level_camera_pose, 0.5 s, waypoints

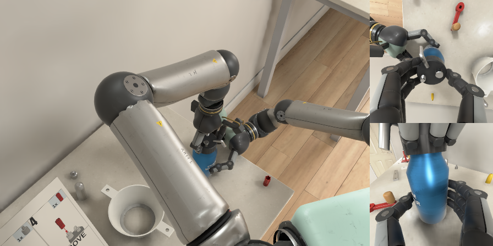R 107 1086 672, -83 9 -55, -55 0 84, 63, tips 0 -42 144, 23 38 146, 0 38 146, -23 38 146. L 100 984 668, 1 100 0, -58 1 -82, 53, tips 0 36 144, 23 -27 146, 0 -35 146, -23 -24 146. Base. Camera 1139, 3 80 59, 100 -4 0
R527771418417509445445500584063t500500500i500500500m500500500r500500500 L525746417501600500442501418053t500500500i500500500m500500500r500500500 B500500500

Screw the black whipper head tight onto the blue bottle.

R527772418417510445445500583048t500534491i500482497m500481497r500481497 L525746417501600500401501514038t500468490i500520494m500518496r500517495
